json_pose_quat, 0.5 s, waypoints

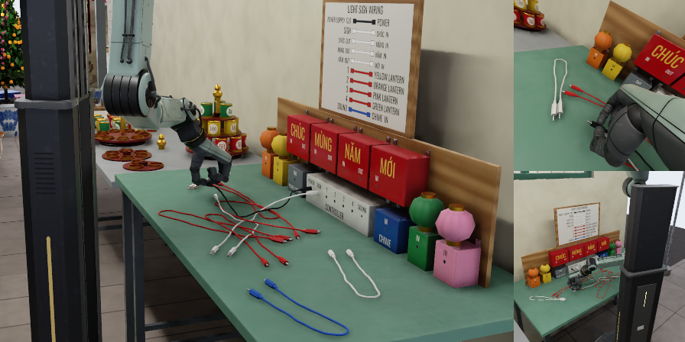R 205 342 32, -11 13 -99, 85 52 -3, 0, tips 23 43 128, 25 66 131, 8 52 86, -13 49 77. Base. Camera 313 -1598 546, 1 97 -23, 100 -1 2
{"arm": {"position": [0.205, 0.342, 0.032], "rotation": [0.080, -0.487, -0.869, -0.030], "gripper": 0.000, "thumb": [0.023, 0.043, 0.128], "index": [0.025, 0.066, 0.131], "middle": [0.008, 0.052, 0.086], "ring": [-0.013, 0.049, 0.077]}, "base": [0.000, 0.000, 0.000]}

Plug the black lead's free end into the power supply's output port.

{"arm": {"position": [0.270, 0.346, 0.049], "rotation": [0.126, -0.731, -0.670, -0.012], "thumb": [0.023, 0.050, 0.126], "index": [0.026, 0.059, 0.128], "middle": [0.008, 0.052, 0.085], "ring": [-0.013, 0.049, 0.075]}}
